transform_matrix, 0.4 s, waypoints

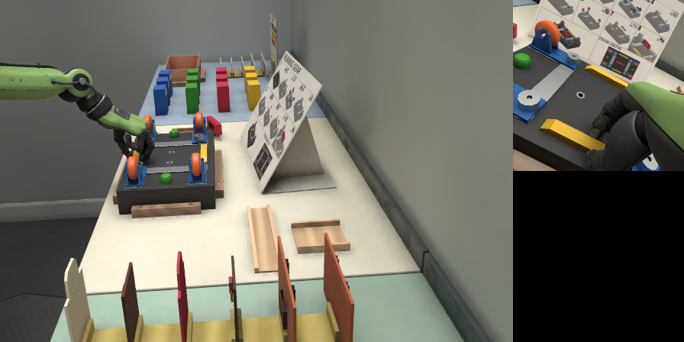R 355 -298 74, 9 13 -99, 87 -49 1, 11, tips 15 34 124, 24 59 125, 6 60 125, -10 42 56. Base. Camera -80 -1523 566, 49 78 -39, 84 -55 -3
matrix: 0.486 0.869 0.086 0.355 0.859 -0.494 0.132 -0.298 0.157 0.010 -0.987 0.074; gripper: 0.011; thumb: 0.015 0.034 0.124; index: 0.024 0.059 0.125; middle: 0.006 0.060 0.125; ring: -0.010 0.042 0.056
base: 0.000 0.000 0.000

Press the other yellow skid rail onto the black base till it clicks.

matrix: 0.488 0.868 0.089 0.355 0.859 -0.496 0.129 -0.297 0.156 0.013 -0.988 0.074; gripper: 0.010; thumb: 0.015 0.033 0.124; index: 0.024 0.060 0.125; middle: 0.006 0.061 0.125; ring: -0.010 0.042 0.057
